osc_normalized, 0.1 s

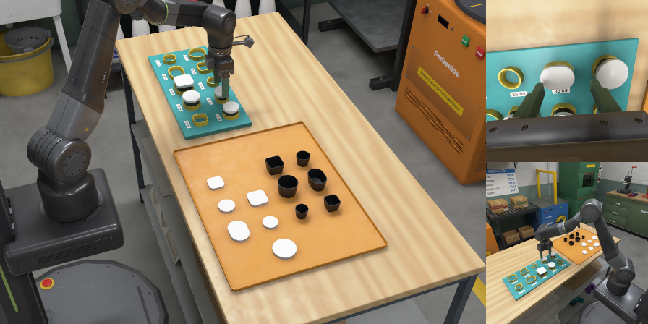R 572 235 896, 0 0 -100, -1 -100 0, 68. Base. Camera 69 -1273 2015, 27 69 -67, 94 -35 1

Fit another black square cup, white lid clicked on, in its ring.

[-0.051, -0.128, 0.020, 0.000, 0.000, 0.000, -0.03, 0.000, 0.000, 0.000]
